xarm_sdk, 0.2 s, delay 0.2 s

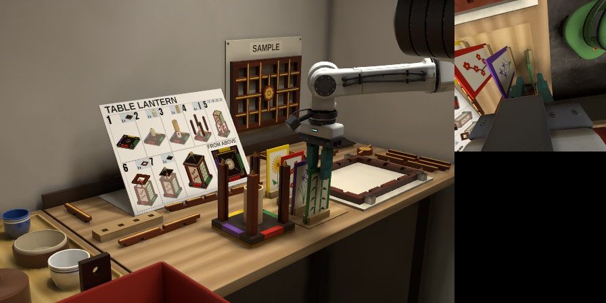R 468 -414 129, 0 0 -100, -77 64 0, 28. Base. Camera 529 757 511, 13 -95 -28, -99 -14 0
arm.set_servo_cartesian([467.7, -414.4, 128.7, -179.9, 0.1, -130.1])
arm.set_gripper_position(255)
base.move(0.0, 0.0, 0.0)

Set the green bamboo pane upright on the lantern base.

arm.set_servo_cartesian([466.8, -414.6, 116.4, -179.8, 0.0, -130.1])
arm.set_gripper_position(2)
